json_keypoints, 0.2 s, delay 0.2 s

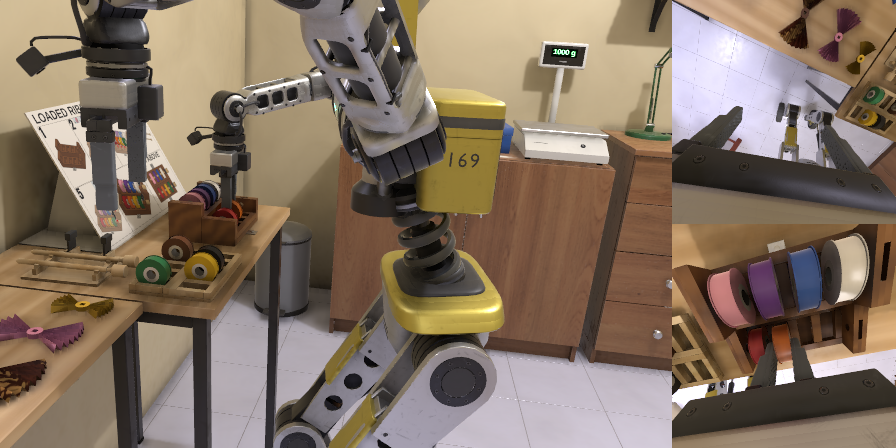R 316 -364 72, 0 0 -100, -18 -98 0, 20. L 363 233 268, 0 0 -100, 0 -100 0, 110. Base. Camera 160 914 458, -6 -95 -31, -100 4 6
{"right": {"points": [316.4, -363.4, 191.9, 319.5, -344.1, 71.9, 312.5, -383.1, 71.9]}, "left": {"points": [362.5, 233.1, 388.5, 362.7, 168.1, 268.5, 362.6, 298.1, 268.5]}, "base": [0.0, 0.0, 0.000]}

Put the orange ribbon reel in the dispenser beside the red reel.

{"right": {"points": [315.8, -363.5, 182.2, 320.5, -336.7, 62.2, 310.8, -390.5, 62.2]}, "left": {"points": [362.5, 233.1, 388.5, 362.7, 168.2, 268.5, 362.5, 298.2, 268.5]}}
